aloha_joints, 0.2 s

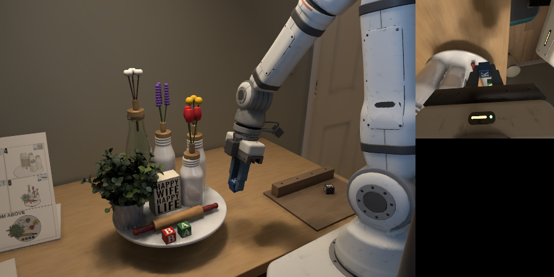R joints -11 6 139 21 36 -90, 376 107 178, -1 21 -98, -99 11 3, 25. Torso joints 561. Base. Camera -209 559 591, 79 -49 -37, -53 -85 0
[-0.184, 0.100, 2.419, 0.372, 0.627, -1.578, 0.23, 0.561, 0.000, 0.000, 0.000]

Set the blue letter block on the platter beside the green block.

[-0.318, 0.120, 2.408, 0.461, 0.587, -1.559, 0.15, 0.560, 0.000, 0.000, 0.000]
